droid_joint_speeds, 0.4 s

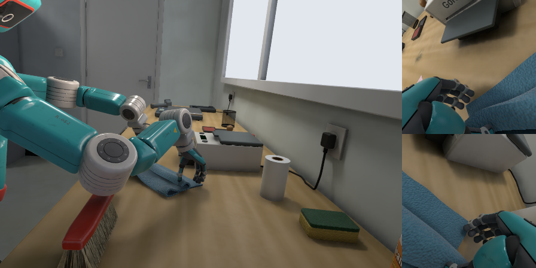R joints 46 51 -27 90 44 -85 34, 409 -284 26, -15 6 -99, 94 -31 -16, 39, tips 8 5 82, 14 53 83, 3 54 83, -8 53 80, -18 55 72. L joints 90 -12 -96 46 61 -74 76, 437 -78 26, -15 -3 -99, -97 -20 15, 37, tips 10 -7 82, 14 -54 82, 3 -54 83, -9 -53 80, -19 -54 72. Torso joints 324. Camera -61 -677 287, 77 60 -22, 63 -77 9

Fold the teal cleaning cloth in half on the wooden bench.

[0.13, -0.16, -0.08, -0.22, -0.28, 0.30, -0.04, 0.47, 0.002, 0.001, 0.000, 0.000, 0.000, 0.000, 0.000, 0.000, 0.000, 0.000, 0.000, 0.000, 0.000, 0.000, 0.000, -0.10, -0.08, 0.05, -0.22, -0.51, 0.29, 0.09, 0.45, 0.000, 0.000, 0.000, 0.000, 0.000, 0.000, 0.000, 0.000, 0.000, 0.000, 0.000, 0.000, 0.000, 0.000, 0.000, -0.002]
